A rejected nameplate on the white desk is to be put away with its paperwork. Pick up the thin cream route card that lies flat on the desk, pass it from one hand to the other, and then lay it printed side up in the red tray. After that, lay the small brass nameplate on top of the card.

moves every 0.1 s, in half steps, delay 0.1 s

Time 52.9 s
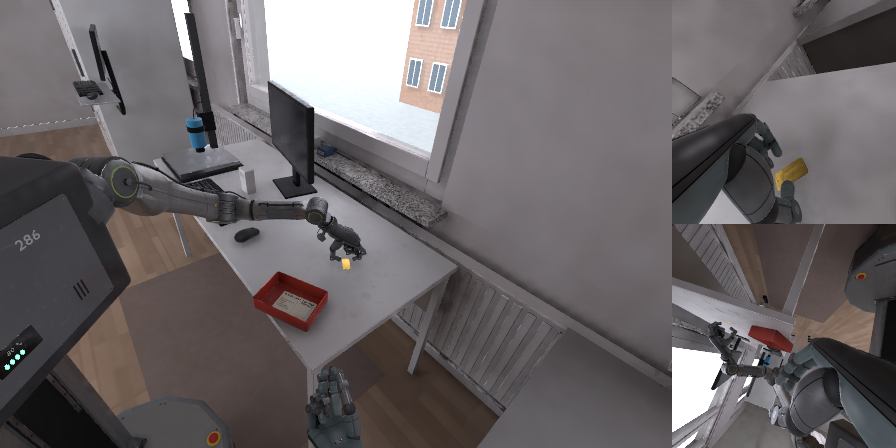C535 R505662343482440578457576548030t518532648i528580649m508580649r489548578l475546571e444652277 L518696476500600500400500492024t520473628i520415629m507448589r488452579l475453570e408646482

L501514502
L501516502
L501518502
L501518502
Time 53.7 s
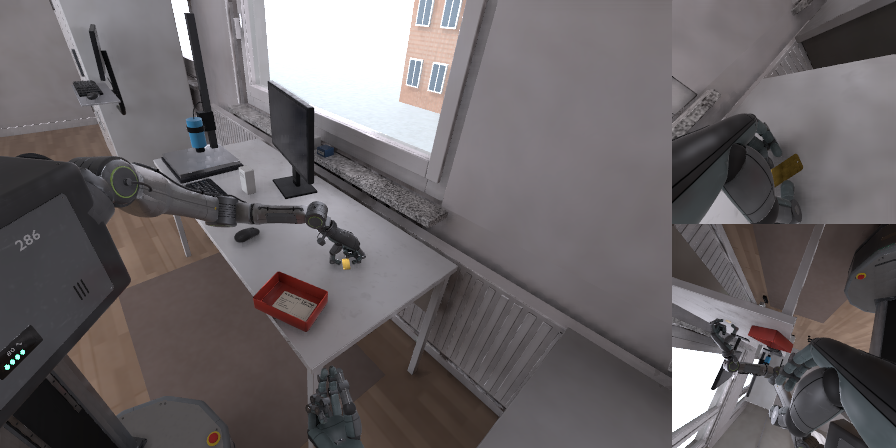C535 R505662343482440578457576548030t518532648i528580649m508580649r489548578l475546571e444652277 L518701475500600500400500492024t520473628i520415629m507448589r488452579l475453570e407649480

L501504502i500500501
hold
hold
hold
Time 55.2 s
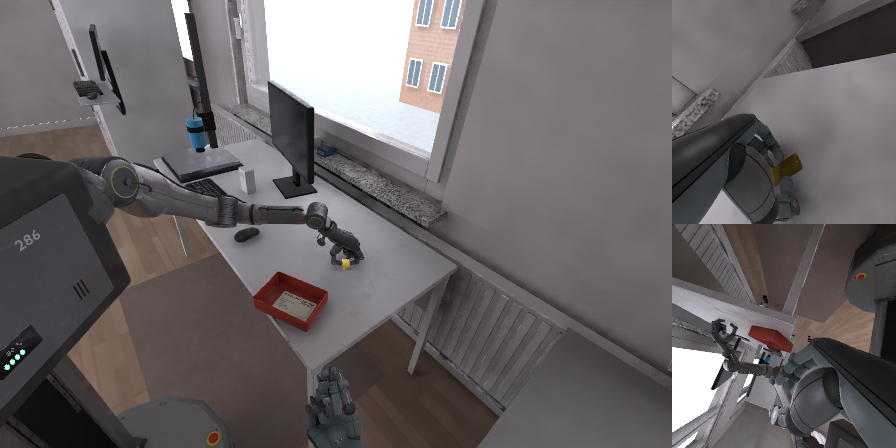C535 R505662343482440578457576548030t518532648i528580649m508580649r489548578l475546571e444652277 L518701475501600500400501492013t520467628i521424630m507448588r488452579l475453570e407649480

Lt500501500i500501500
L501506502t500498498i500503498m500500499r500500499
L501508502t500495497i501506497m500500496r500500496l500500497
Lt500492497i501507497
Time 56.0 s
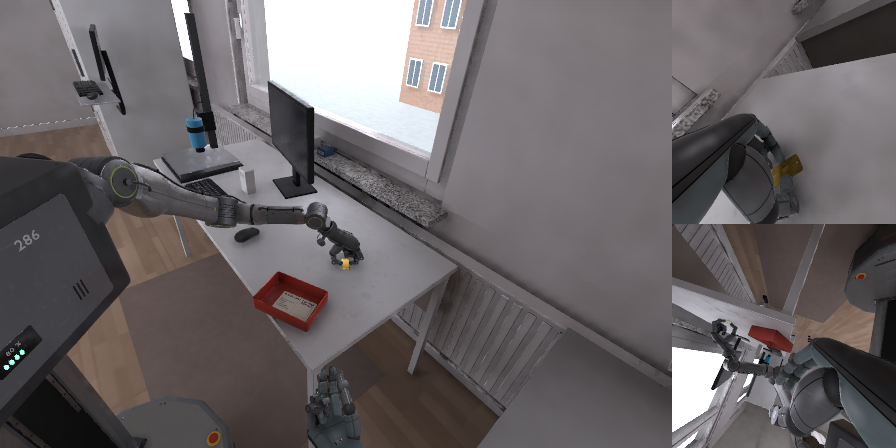C535 R505661343482440578457576548030t518532648i528580649m508580649r489548578l475546571e444652277 L518701475501600500400501492011t520466628i521426630m508448582r489453573l475452566e407649480

Lm500500496r500499497l500500497
L501508502m500500496r500499497l500500497
hold
Lm500499498r499499498l500499498
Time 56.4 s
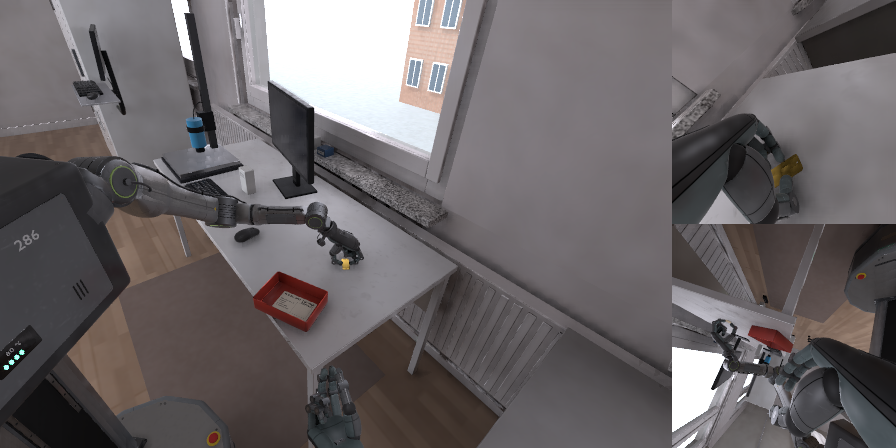C535 R505662343482440578457576548030t518532648i528580649m508580649r489548578l475546571e444652277 L518701475501600500400501492011t520466629i521426630m508448577r489452569l475452562e407649480

hold
L503504501
Lm500499499r500498499l500499500
L503502501
L501494502
L501482502
L499462498500502500500
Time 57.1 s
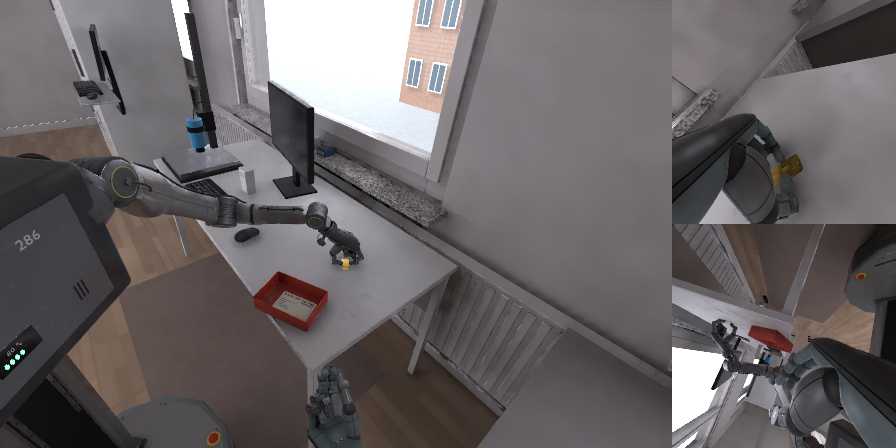C535 R505662343482440578457576548030t518532648i528580649m508580649r489548578l475546571e444652277 L518701475500600500400500492012t520466629i521426630m508446575r488449567l474450561e407649480

L494444494500506500500
L484432483500516500500
L472428469499526503500
L463440456499534503500
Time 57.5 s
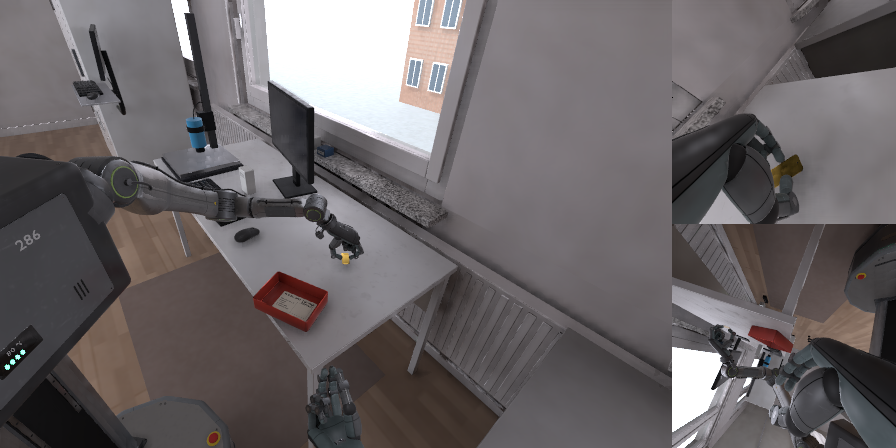C535 R505662343482440578457576548030t518532648i528580649m508580649r489548578l475546571e444652277 L517691474501600500400501496012t520466629i521426630m508446574r488449567l474450561e406644484

L457458448498538501500
L451480442498540501500
L450496440498542501500
L449504439498542501500
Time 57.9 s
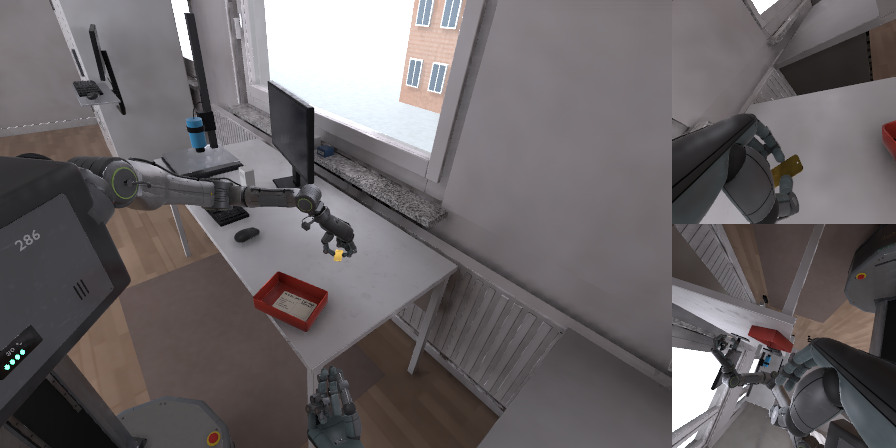C535 R505662343482440578457576548030t518532648i528580649m508580649r489548578l475546571e444652277 L509682465501600501402501518012t520466629i521426630m508446574r488449567l474450561e402637490

L448506437498542501500
L448506437499542503500
L448506437497542504500
L448508437496542502500
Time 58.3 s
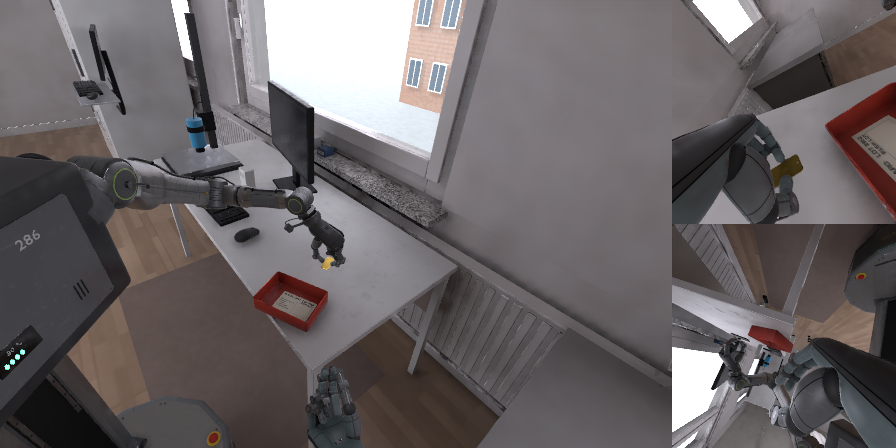C535 R505661343482440578457576548030t518532648i528580649m508580649r489548578l475546571e444652277 L498682452501600501411500546012t520466629i521426630m508446574r488449567l474450561e396638491

L448508437496542502500
L448506437498542501500
L448506437498542501500
L448506437498542501500
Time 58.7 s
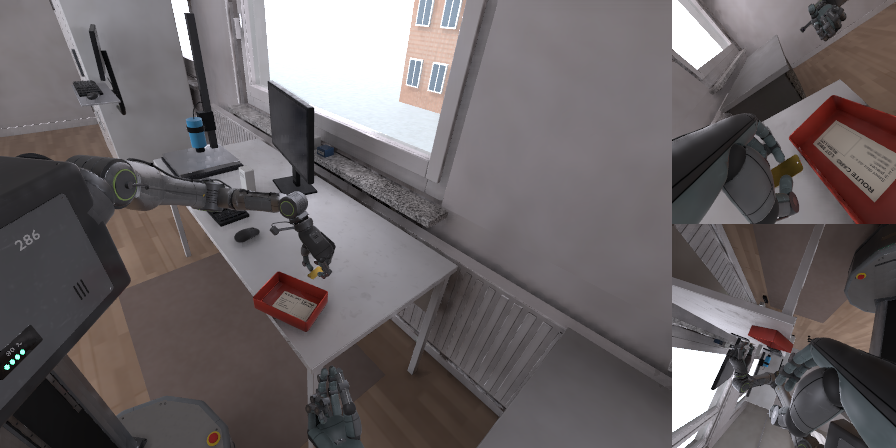C535 R505661343482440578457576548030t518532648i528580649m508580649r489548578l475546571e444652277 L490683442501600501424500565012t520466629i521426630m508446574r488449567l474450561e394640490

L449506439499542503500
L452506439499542503500
L453506441498540501500
L460506451498534501500
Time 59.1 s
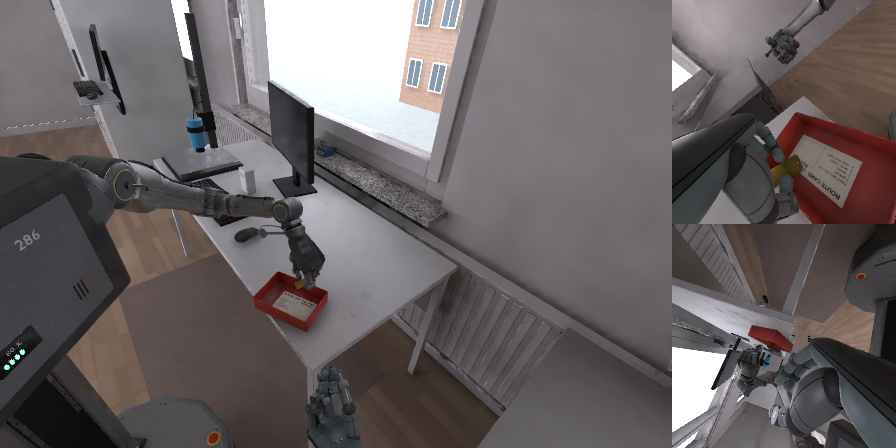C535 R505661343482440578457576548030t518532648i528580649m508580649r489548578l475546571e444652277 L479684429501600501446500584012t520466629i521426630m508446574r488449567l474450561e393646486

L472504465498524501500
L485502481499514503500
L495502491
hold
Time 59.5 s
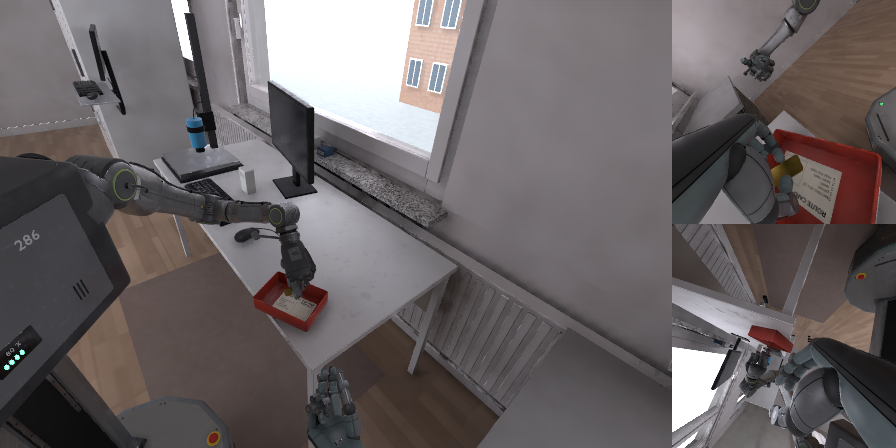C535 R505661343482440578457576548030t518532648i528580649m508580649r489548578l475546571e444652277 L474684423501600501458500591012t520466629i521426630m508446574r488449567l474450561e393649484

hold
hold
L501512502
L501524502
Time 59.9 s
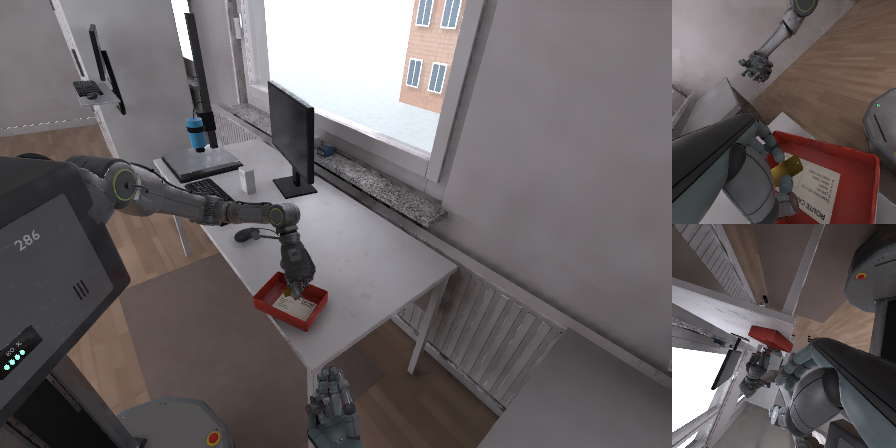C535 R505662343482440578457576548030t518532648i528580649m508580649r489548578l475546571e444652277 L474684423500600500459500591012t520466629i521426630m508446574r488449567l474450561e393649483

L501540502
L503552501
L503558501
L502558504
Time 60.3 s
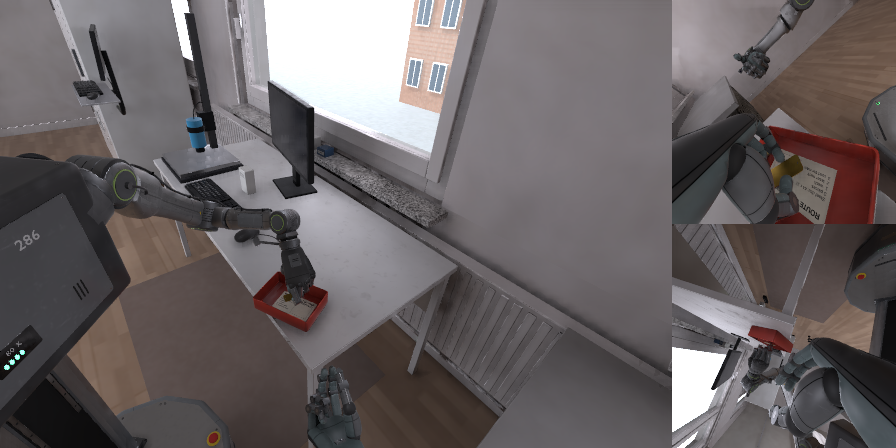C535 R505662343482440578457576548030t518532648i528580649m508580649r489548578l475546571e444652277 L474691423500600500458500591012t520466629i521426630m508446574r488449567l474450561e391653480

L501548502
L501538502
L503526501
L503516501
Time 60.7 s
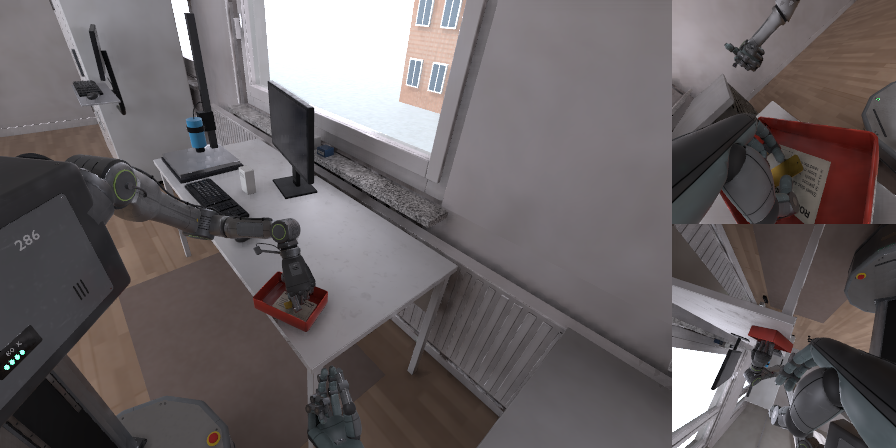C535 R505662343482440578457576548030t518532648i528580649m508580649r489548578l475546571e444652277 L474699423500600500458500591012t520466629i521426630m508446574r488449567l474450561e389659475

hold
L501504502
hold
hold
Lt501497498i501504498
